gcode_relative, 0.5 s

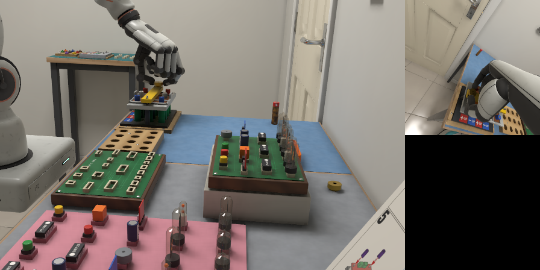R 375 356 88, -1 -1 -100, 99 -13 -1, 11, tips 24 44 155, 25 90 157, 9 62 105, -14 57 94, -30 56 84. Base. Camera 609 -862 338, -8 95 -31, 100 9 4

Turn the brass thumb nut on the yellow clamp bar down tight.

G91 G1 X0.0 Y-0.4 Z-0.9 A0.1 B-0.2 C-15.7 S0.0
M100 (thumb) 1.2 5.3 -3.4
M100 (index) 0.6 -5.8 -4.3
M100 (middle) 0.0 -0.1 -5.2
M100 (ring) 0.1 -0.4 -3.4
M100 (little) 0.6 0.0 -4.2
